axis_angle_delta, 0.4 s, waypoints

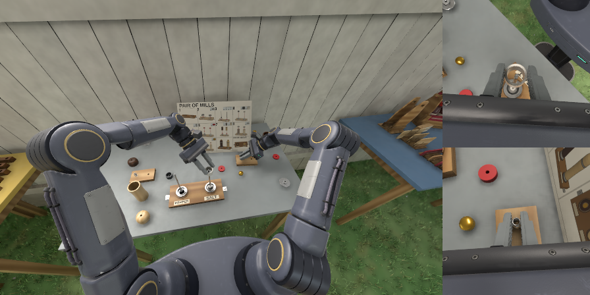R 561 -212 42, 9 70 -71, 99 -13 0, 12. L 409 -15 188, -50 -50 -71, -71 71 1, 33. Base. Camera 52 -13 696, 67 -10 -73, -15 -99 0

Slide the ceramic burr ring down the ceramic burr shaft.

right position: 0.0 0.0 0.1; rotation: -0.30 -0.59 0.75 0.5; gripper: 0.0
left position: 0.0 0.0 -8.0; rotation: -0.05 -0.03 1.00 2.9; gripper: 0.0
base: 0.0 0.0 0.0
